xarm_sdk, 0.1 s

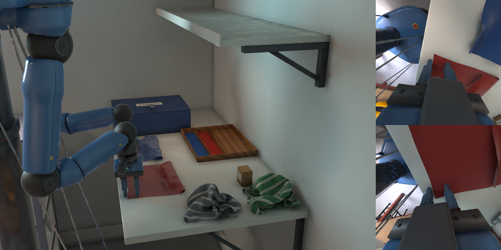R 276 -84 13, 3 0 -100, 98 -20 3, 31. L 297 116 13, 2 0 -100, 100 5 2, 32. Base. Camera 115 -1287 709, 28 90 -35, 95 -30 -1
right.set_servo_cartesian([276.2, -84.4, 12.8, 178.5, -0.1, 78.5])
right.set_gripper_position(277)
left.set_servo_cartesian([297.0, 115.7, 12.8, 178.6, 0.3, 92.9])
left.set_gripper_position(290)
base.move(0.0, 0.0, 0.0)

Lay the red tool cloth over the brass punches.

right.set_servo_cartesian([279.2, -85.1, 10.6, 179.1, 0.1, 78.6])
right.set_gripper_position(187)
left.set_servo_cartesian([299.5, 116.4, 9.5, 179.0, 0.4, 92.8])
left.set_gripper_position(202)
base.move(0.1, 0.0, 0.0)
